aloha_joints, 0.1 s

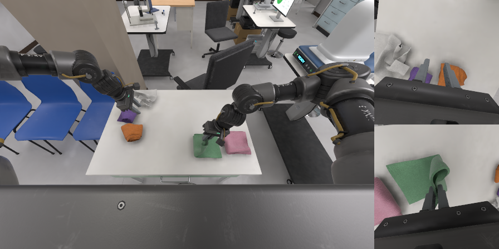R joints 84 30 -108 122 -52 -14 -7, 397 -96 897, -2 37 -93, -3 93 37, 8. L joints 103 42 -124 104 -46 3 64, 548 261 952, 15 -26 -95, -99 -7 -14, 35. Torso joints 790. Base. Camera 120 0 1471, 53 0 -85, 0 -100 0
[1.798, 0.733, -2.160, 1.815, -0.802, 0.060, 1.118, 0.32, 1.461, 0.527, -1.889, 2.127, -0.911, -0.243, -0.125, 0.07, 0.790, 0.000, 0.000, 0.000]

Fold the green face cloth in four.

[1.798, 0.733, -2.160, 1.815, -0.802, 0.060, 1.118, 0.32, 1.393, 0.654, -1.882, 2.119, -0.809, -0.228, -0.299, 0.07, 0.790, 0.000, 0.000, 0.000]
